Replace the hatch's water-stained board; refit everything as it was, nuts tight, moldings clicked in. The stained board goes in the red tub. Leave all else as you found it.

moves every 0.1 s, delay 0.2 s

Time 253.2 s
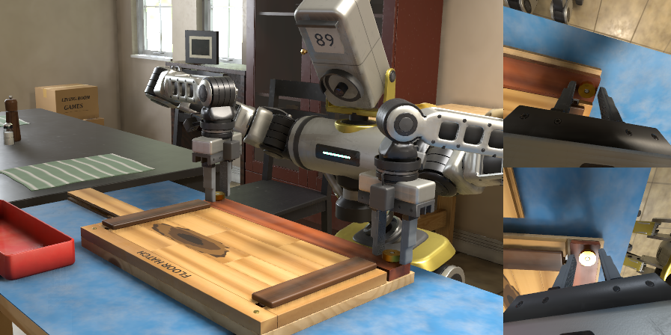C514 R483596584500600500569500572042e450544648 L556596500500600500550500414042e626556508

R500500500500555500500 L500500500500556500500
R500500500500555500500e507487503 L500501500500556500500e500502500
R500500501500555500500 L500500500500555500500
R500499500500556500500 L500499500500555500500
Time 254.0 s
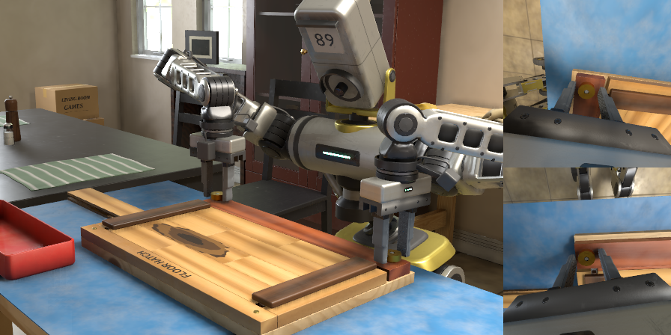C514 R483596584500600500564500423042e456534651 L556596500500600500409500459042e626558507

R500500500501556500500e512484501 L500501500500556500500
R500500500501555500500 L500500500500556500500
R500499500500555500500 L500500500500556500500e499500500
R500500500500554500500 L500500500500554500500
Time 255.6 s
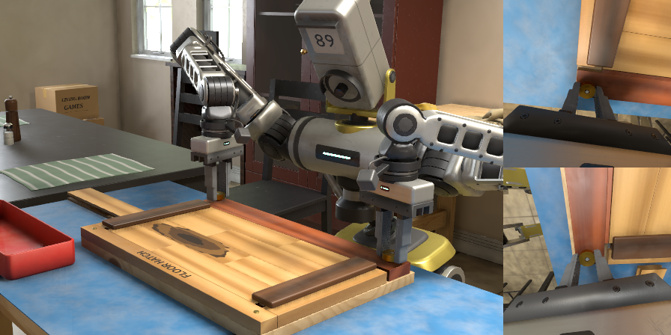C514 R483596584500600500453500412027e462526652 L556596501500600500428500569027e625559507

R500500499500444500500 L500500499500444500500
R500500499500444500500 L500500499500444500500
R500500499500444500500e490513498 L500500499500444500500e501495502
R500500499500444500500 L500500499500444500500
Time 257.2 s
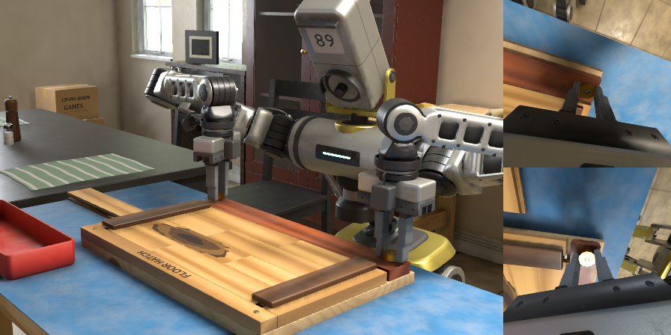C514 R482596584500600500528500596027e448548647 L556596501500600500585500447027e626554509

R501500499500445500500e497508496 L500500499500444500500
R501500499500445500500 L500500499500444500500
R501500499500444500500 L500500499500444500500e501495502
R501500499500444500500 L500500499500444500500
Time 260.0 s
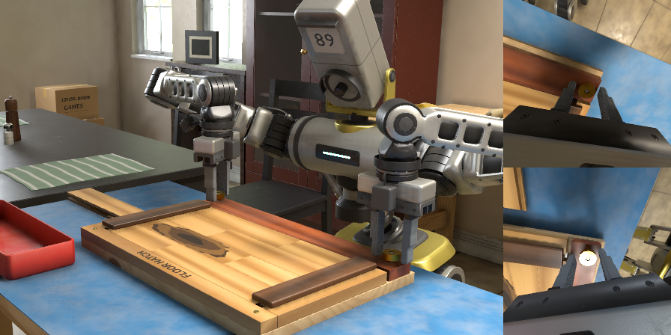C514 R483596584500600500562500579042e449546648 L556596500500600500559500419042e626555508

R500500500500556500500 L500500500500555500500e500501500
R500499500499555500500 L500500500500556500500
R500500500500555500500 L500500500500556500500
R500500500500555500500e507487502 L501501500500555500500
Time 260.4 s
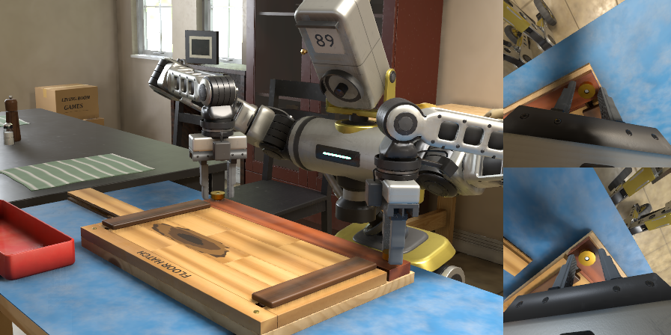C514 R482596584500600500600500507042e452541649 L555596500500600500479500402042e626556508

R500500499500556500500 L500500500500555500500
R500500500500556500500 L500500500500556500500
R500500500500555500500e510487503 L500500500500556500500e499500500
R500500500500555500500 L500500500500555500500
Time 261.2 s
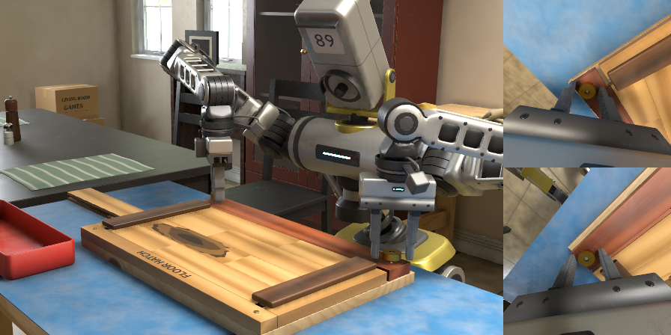C514 R483596584500600500496500400042e459530651 L556596500500600500405500531042e625559507

R500500500500554500500 L500500500500554500500
R500500500500537500500 L500501500500536500500
R500500500500515500500 L499500500500515500500
R500500500 L500500500
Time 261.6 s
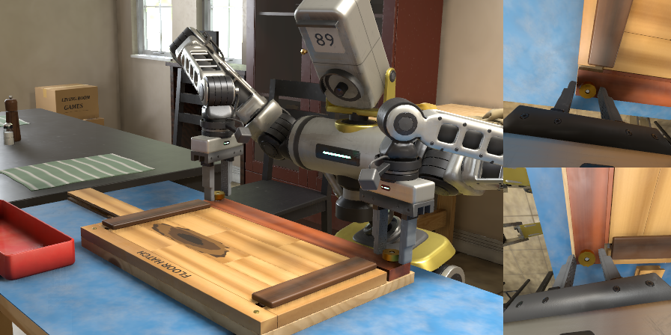C514 R483596584500600500431500428042e464524652 L556596500500600500449500586042e625560507

R500500500501499500460 L500500500500500500460
R500500500501499500460 L500500500500499500460
R500500500500500500460 L500500500500499500463
hold
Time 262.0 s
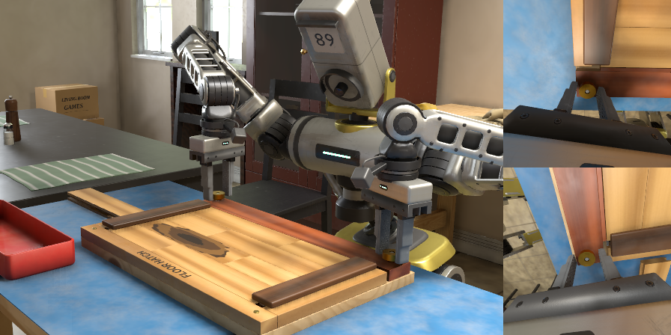C514 R483596584500600500429500429042e465524651 L556596501500600500451500587027e625560507

hold
R500500499500500500490
R500500499500498500490 L500500499500499500500
R500500500500481500490 L500500499500481500500
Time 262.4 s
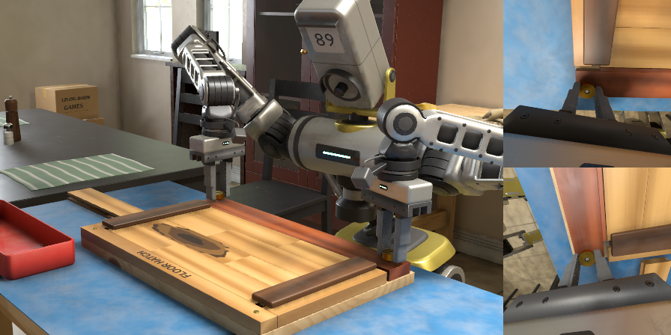C514 R483596584500600500429500429027e465524652 L556596501500600500451500587027e625560507

R500500500500459500500 L500500500500459500500e501495502
R500500499500447500500 L500500500500447500500
R500500499500445500500e488514499 L500500500500444500500
R500500499500445500500 L500500500500445500500
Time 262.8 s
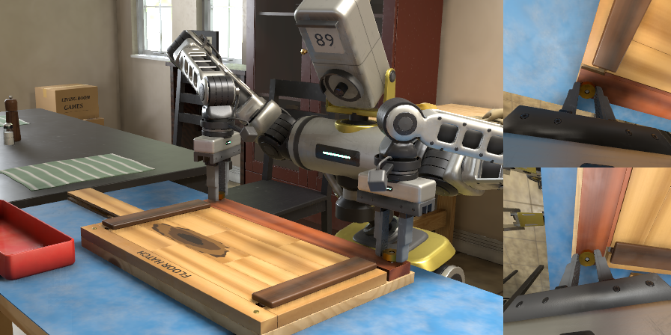C514 R483596584500600500473500404027e460528651 L556596501500600500415500553027e625558507

R500500499500444500500 L500500500500445500500
R500500499500444500500e490513498 L500500500500444500500e501496501
R500500499500445500500 L500500500500444500500
R500500499500445500500 L500500500500445500500
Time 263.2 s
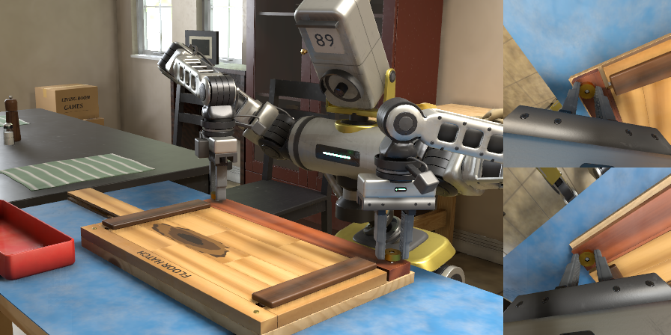C514 R483596584500600500553500415027e456534651 L556596501500600500404500472027e626558507

R500500499500444499500e493512497 L500500500500445500500
R500500499500444499500 L500500500500444500500e501495502
R500500498500444500500 L500500500500444500500
R500500498500444500500 L500500499500444500500
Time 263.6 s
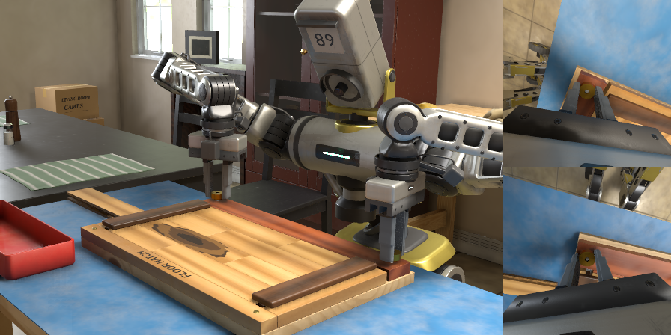C514 R483596584500600500598500483027e453539650 L556596501500600500456500410027e626556508

R500500498500445499500 L500500499500444500500
R500500498500445499500e496510497 L500500499500444500500e500495501
R500500499500444500500 L500500499500444500500
R501500499500444500500 L500500499500444500500
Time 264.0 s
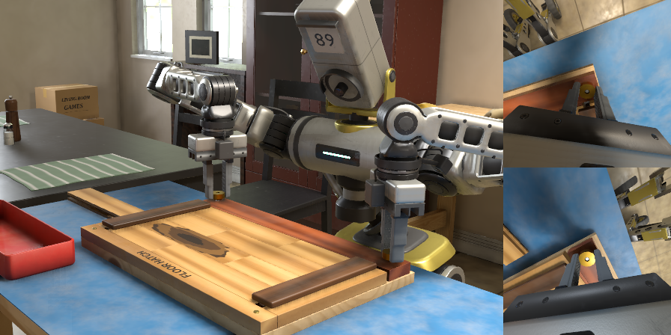C514 R482596584500600500579500561027e450545648 L556596501500600500538500407027e626555508

R501500499500444499500e496510496 L500500499500445500500e500495502
R501500499500444499500 L500500499500445500500
R501500499500445500500 L500500499500444500500
R501500499500445500500e497509496 L500500499500444500500
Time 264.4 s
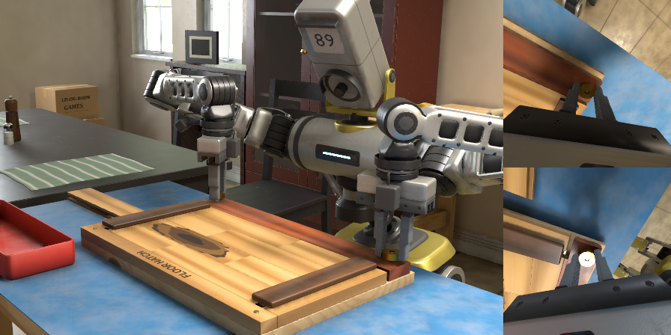C514 R482596584500600500507500600027e448549647 L556596501500600500594500466027e626553509

R501500499500444500500 L500500499500444500500
R501500499501444500500 L500500499500444500500e501493503
R501500499501444500500 L500500499500444500500
R501500499500444500500e498508496 L500500499500444500500
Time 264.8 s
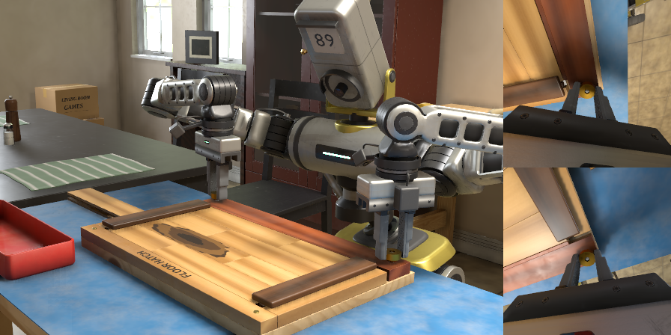C514 R482596584500600500431500572027e446554645 L556595501500600500588500547027e626552510

R501500500500446500500 L500500499500446500500
R500500500500463500500 L500500499500463500500
R500500500500485500500 L500500499500485500500
hold
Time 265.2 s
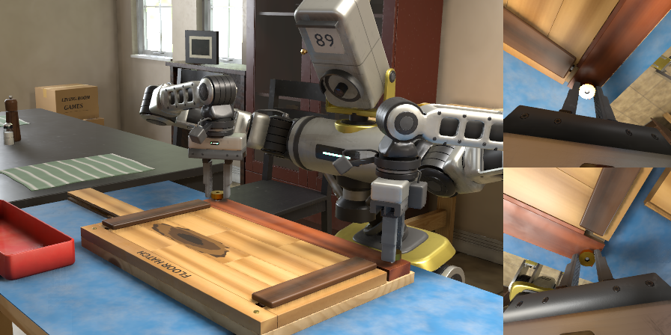C514 R483595584500600500400500508027e446558644 L556595501500600500535500594027e626550510

hold
R500500500500500500515 L501500499500501500515
hold
hold
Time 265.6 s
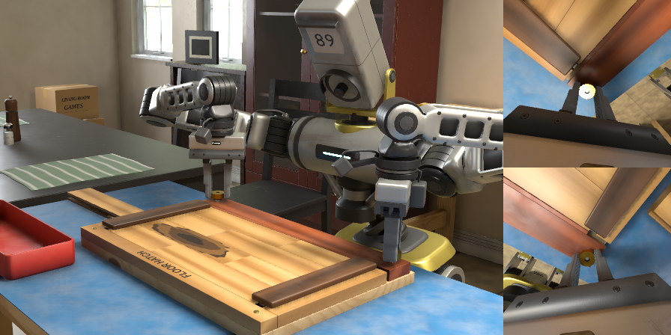C514 R483595584500600500400500505029e445558644 L556595501500600500532500595035e626550510

R500500500 L500500500500500500500
R500500500500509500500 L500500500500509500500
R500500500500530500500 L500500500500530500500
R500500500500548500500e503490503 L500500500500548500500e500502499
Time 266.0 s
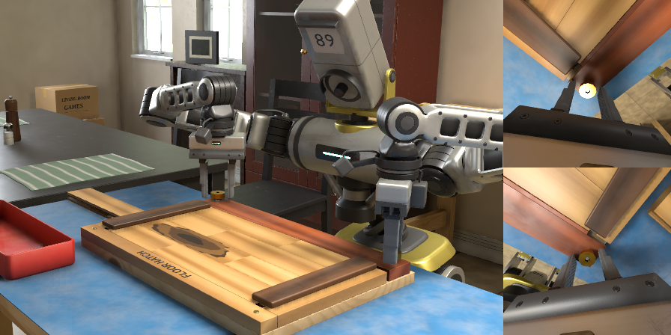C514 R483595584500600500401500510042e446557644 L556595500500600500537500593042e626551510

R500500500500555500500 L500500500500554500500
R500499500500555500500 L500500500500555500500
R500500499500555500500e503489504 L500500500500556500500
R500500500500556500500 L500500500500556500500
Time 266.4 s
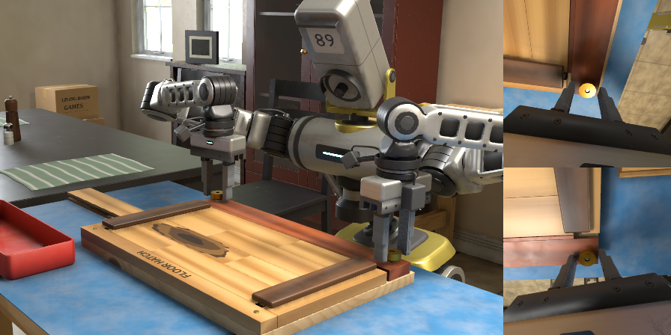C514 R483595584500600500436500577042e446554645 L556595500500600500591500541042e626552509

R500500500500556500500 L500500500500556500500e500502499
R500500500500555500500 L500500500500555500500
R500500500500555500500e505488503 L499500500500555500500
R501500500500556500500 L500500500500556500500
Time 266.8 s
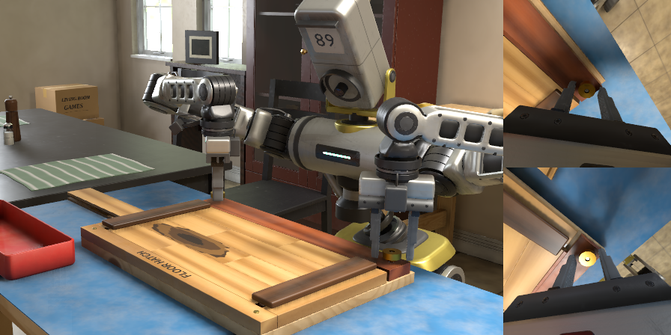C514 R482595584500600500514500599042e448549646 L556595500500600500592500460042e626554509

R501500500499556500500 L500500500500556501500e501502500
R500500500500555500500 L500500500500556500500
R499499500500555500500e506488504 L500500500500555500500
R500500500500556500500 L500500500500555500500
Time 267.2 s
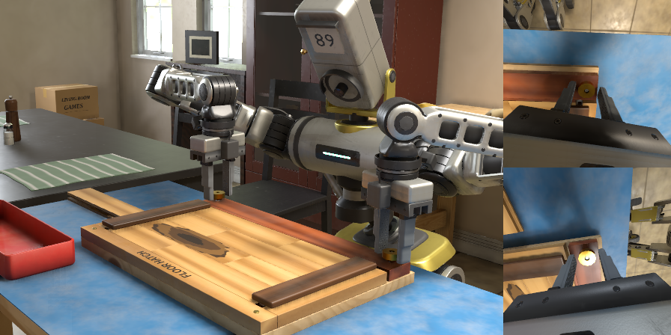C514 R483595584500600500583500556042e450545648 L556595500500600500531500405042e626555508

R500500500500556500500 L501500500500556500500
R500500500500555500500e507487503 L500500500500556500500e500501499
R500500500500555500500 L499500500500555500500
R500500500500555500500 L500500500500555500500
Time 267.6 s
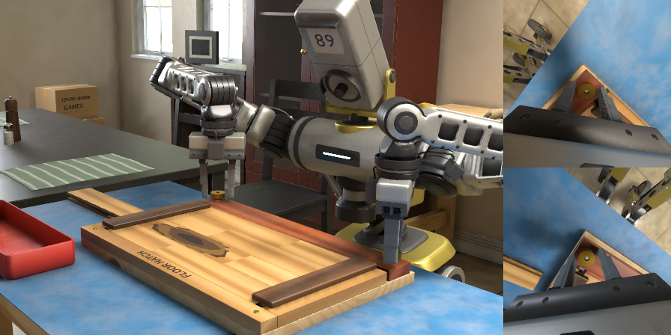C514 R482595584500600500597500476042e453539650 L556595500500600500450500413042e626557508

R500500500500556500500 L500501500500556500500
R500500500500556501500e510485502 L500500500500556500500e500501500
R500500500500555500500 L500499500500556500500
R500500500500555500500 L500499500500555500500
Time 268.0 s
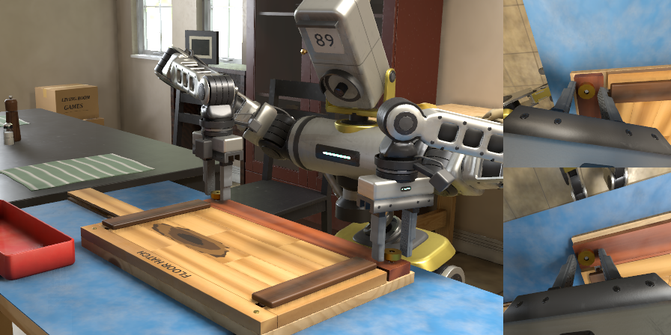C514 R483596584500600500547500412042e456534651 L556596500500600500402500479042e625558507

R500500500500556500500e513484501 L500501500500555500500
R500500500500556500500 L500501500500556500500
R500499500500555500500 L500500500500556500500e500500500
R500500500500546500500 L500500500500547500500
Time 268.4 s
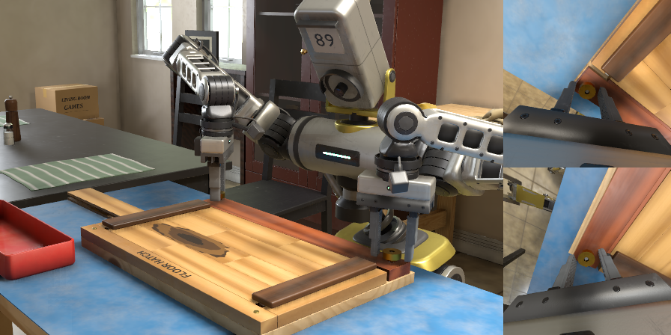C514 R483595584500600500465500406042e461527652 L556595500500600500419500559042e625559507

R500500500500525500500 L500499500500525500500
R500500500500508500500
L500500500500501500500
R500500500500499500460 L500500500500500500460
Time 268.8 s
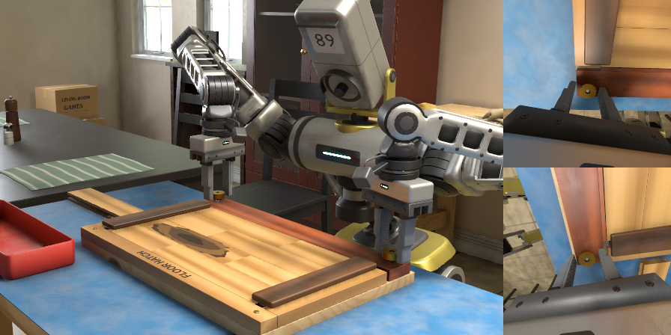C514 R483595584500600500429500430042e464524652 L556595500500600500451500587042e625559507

R500500500500499500460 L500500500500500500460
R500500500500500500460 L500500499499500499473
R500500499500500500490
R500500500500491500490 L500500499500491500500
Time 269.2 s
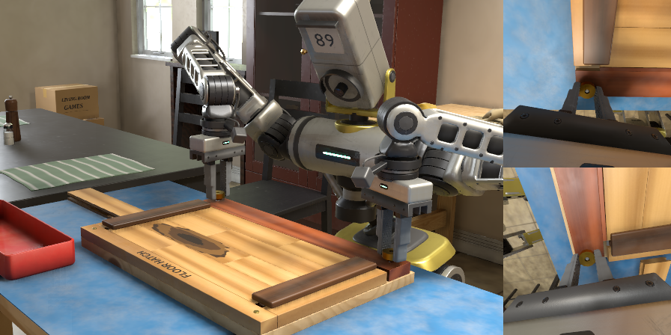C514 R483595584500600500429500429027e464524652 L556595501500600500452500588027e625559507

R500500499500470500490 L500500499500469500500
R500500499500452500500 L500500499500452500500
R500500499500445500500e488513499 L500500499500445500500e501496502
R500500499500444500500 L500500500500444500500
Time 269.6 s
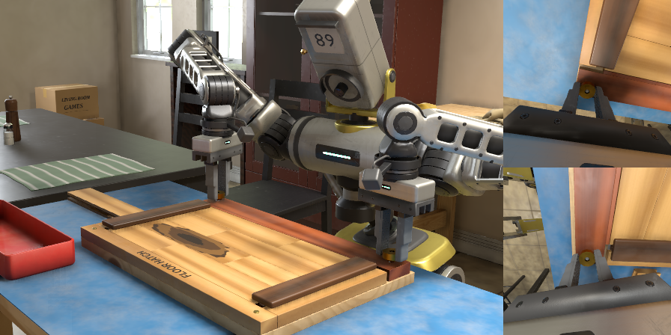C514 R483595584500600500463500407027e461528652 L556595501500600500421500562027e625559507

R500500499500444500500 L500500500500444500500
R500500499500444500500 L500500500500444500500e500497501
R500500499500444500500 L500500500500444500500
R500500499500444500500e492512497 L500500500500445500500
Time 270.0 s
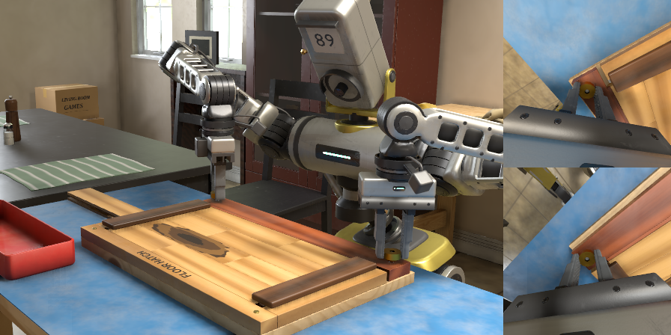C514 R483595584500600500544500410027e456534651 L556595501500600500402500482027e626558507

R500500499500445500500 L500500500500445500500
R500500499500444500500 L500500500500444500500e500495502
R500500499500444500500 L500500499500444500500
R500500498500444500500e494510497 L500500499500444500500
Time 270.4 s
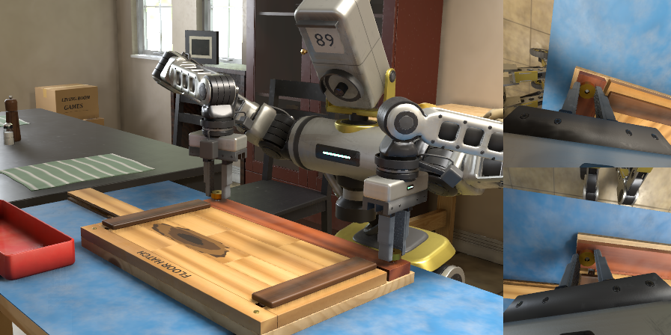C514 R483595584500600500596500472027e453539650 L556595501500600500447500415027e626557508

R500500498500444500500 L500500499500444500500
R500500499500444500500 L500500499500444500500
R500500499500444499500e495511497 L500500499500445500500e500495502
R500500499500444499500 L500500499500445500500
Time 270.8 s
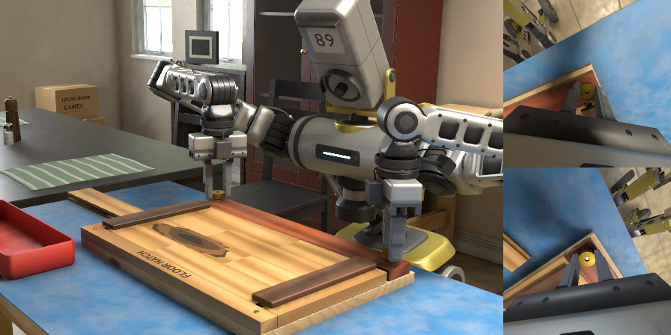C514 R482595584500600500585500553027e450544648 L556595501500600500528500404027e626556508

R501500499500444500500 L500500499500444500500
R501500499500444500500e496509496 L500500499500444500500
R501500499500444499500 L500500499500444500500
R501500499500445499500 L500500499500444500500e501493503
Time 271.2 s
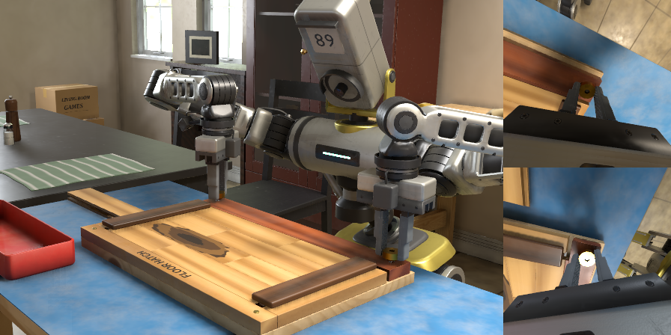C514 R482595584500600500517500599027e448549647 L556595501500600500590500456027e626554509

R501500499500445500500 L500500499500444500500
R501499499500444500500e498508495 L500500499500444500500
R501499499500444500500 L500500499500444500500
R501499499500444500500 L500500499500444500500
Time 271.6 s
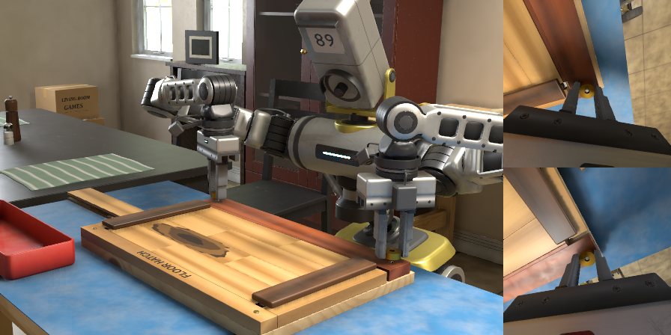C514 R482595584500600500439500579027e447553645 L556595501500600500593500538027e626552510

R501499499500444500500e498508496 L500500499500445500500
R500499499500453500500 L500500499500453500500
R500500500500474500500 L500500499500474500500
hold
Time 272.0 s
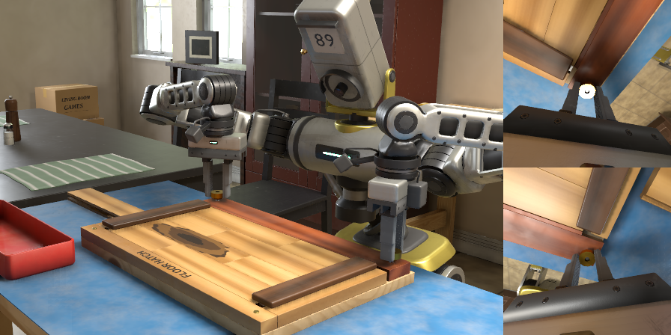C514 R483595584500600500401500512027e446557644 L556595501500600500539500592027e626551510

hold
R500500500500500500515 L500500499500500500515
hold
R500500500500502500500 L501500500500502500500
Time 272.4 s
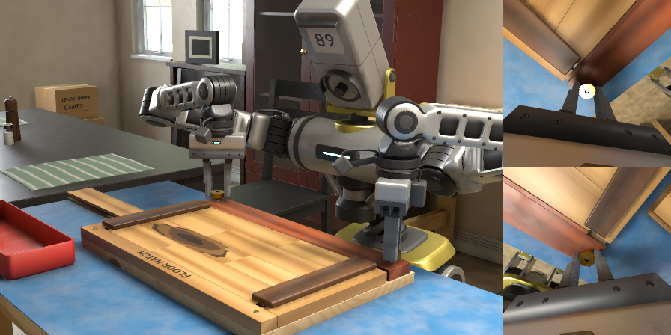C514 R483595584500600500400500505042e445558644 L556595500500600500532500595042e626551510

R500500500500515500500 L501500500500518500500e501498501
R500500500500532500500 L500500500500539500500
R500500500500541500500 L499500500500550500500
R500500500500543500500 L500500500500552500500
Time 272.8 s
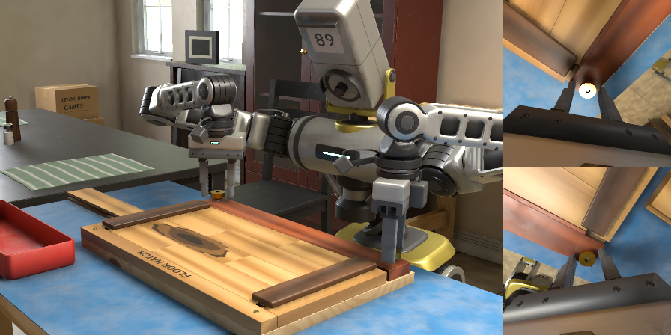C514 R482595584500600500404500528042e446557644 L556595500500600500558500582042e626551510

R500499500500543500500e503490503 L500500500500552500500e501503499
R500500500500543500500 L500500500500552500500
R500500500500543500500 L500500500500552500500
R500500500500544500500e503491503 L500500500500552500500
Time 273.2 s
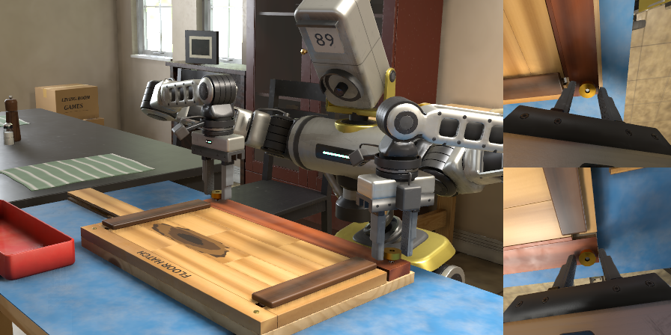C514 R483595584500600500441500581042e447553645 L556595500500600500598500517042e626552509

R500500500500544500500 L500500500500552500500
R500500500500543500500 L500500500500552501500e501502500
R500500500500543500500 L500500500500552500500
R501499500500543500500e504490503 L500499500500552500500
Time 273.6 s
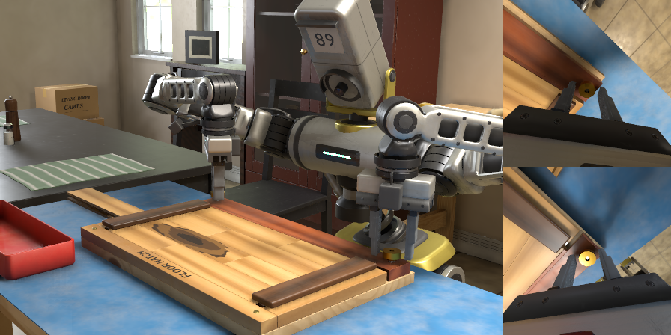C514 R482595584500600500503500600042e448550646 L556595500500600500582500443042e626554509

R500500500500543500500 L500500500500552500500
R500500500500543500500 L500500500500552500500
R500500500499543500500 L500500500500552500500e500501500
R500500500500543500500 L500500500500552500500
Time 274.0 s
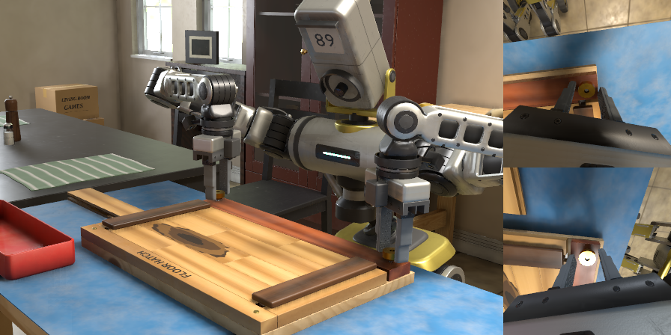C514 R483595584500600500563500578042e449546647 L556595500500600500517500402042e626556508

R500500500500543500500e505489503 L500500500500552500500
R500500499500544500500 L500501500500552500500
R500500500500544500500 L500500500500552500500
R500500500500543500500 L500500500500552500500
